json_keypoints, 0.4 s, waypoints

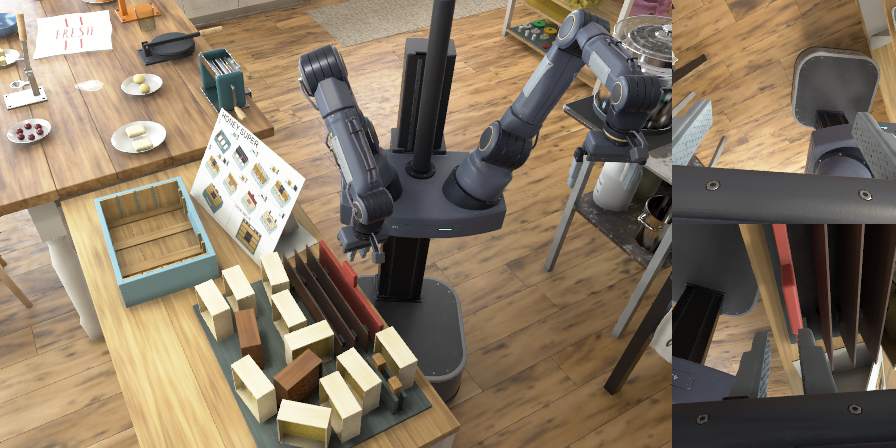R 364 -185 202, -25 -12 -96, 41 -91 1, 21. L 363 330 455, 0 0 -100, 0 -100 0, 110. Base. Camera 1408 -217 1314, -72 -1 -70, -4 100 2
{"right": {"points": [394.6, -170.0, 317.6, 355.9, -166.0, 202.3, 372.7, -203.5, 202.7]}, "left": {"points": [362.8, 330.6, 575.2, 362.6, 265.4, 455.3, 362.6, 395.4, 455.2]}, "base": [0.0, 0.0, 0.000]}

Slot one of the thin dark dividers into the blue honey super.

{"right": {"points": [414.3, -215.3, 236.7, 368.1, -218.2, 124.1, 388.8, -253.8, 124.1]}, "left": {"points": [363.2, 330.2, 575.2, 363.0, 265.1, 455.3, 363.1, 395.1, 455.2]}, "base": [0.1, 0.0, 0.000]}
